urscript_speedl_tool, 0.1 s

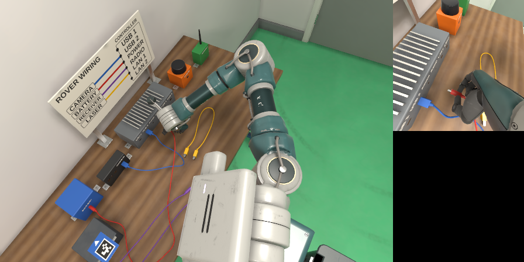R -216 930 506, -50 86 -12, 53 41 74, 1, tips 18 35 106, 19 57 107, 7 45 63, -10 43 56, -22 42 51. Base. Camera 1804, -9 88 47, 99 11 0

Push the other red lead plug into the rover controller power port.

speedl(in_tool([0.003, 0.016, 0.035, 0.12, -0.07, -0.12]), a=5)
rq_move(255)
set_thumb([0.005, 0.014, -0.014])
set_index([0.005, -0.011, -0.010])
set_middle([0.000, 0.000, 0.000])
set_ring([0.000, 0.000, 0.000])
set_little([0.000, 0.000, 0.000])
set_base([0.000, 0.000, 0.00])
